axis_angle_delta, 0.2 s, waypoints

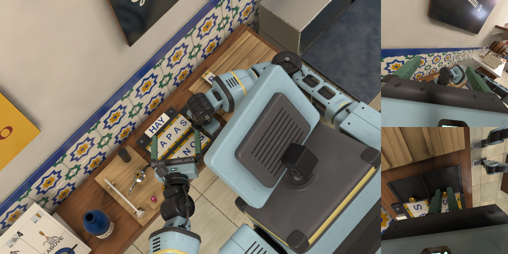R 501 -1 32, 0 -1 -100, -100 1 0, 14. L 429 153 405, 72 -68 -12, -68 -73 10, 110. Base. Camera -101 394 1887, 33 -18 -93, -72 -69 -12

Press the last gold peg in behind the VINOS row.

right position: 0.0 0.0 -0.5; rotation: -0.39 0.91 0.12 0.2; gripper: 0.0
left position: 0.0 0.0 0.0
base: 0.0 0.0 0.0
